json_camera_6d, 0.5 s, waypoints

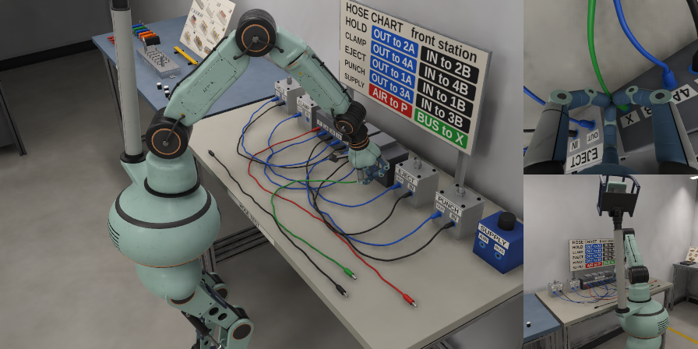R 339 11 1664, 38 66 64, 55 -72 42, 3, tips 0 -10 130, 11 5 132, -7 3 130. Base. Camera 1004, -7 -83 -56
{"arm": {"position": [0.339, 0.011, 1.664], "rotation": [-0.740, -0.194, 0.644, 0.551, -0.723, 0.416], "gripper": 0.003, "thumb": [0.000, -0.010, 0.130], "index": [0.011, 0.005, 0.132], "middle": [-0.007, 0.003, 0.130]}, "base": [0.000, 0.000, 0.000]}

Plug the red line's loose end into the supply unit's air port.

{"arm": {"position": [0.304, 0.007, 1.603], "rotation": [-0.695, -0.230, 0.681, 0.627, -0.658, 0.418], "gripper": 0.024, "thumb": [0.000, -0.019, 0.133], "index": [0.017, 0.010, 0.133], "middle": [-0.018, 0.010, 0.133]}, "base": [0.000, 0.000, 0.000]}
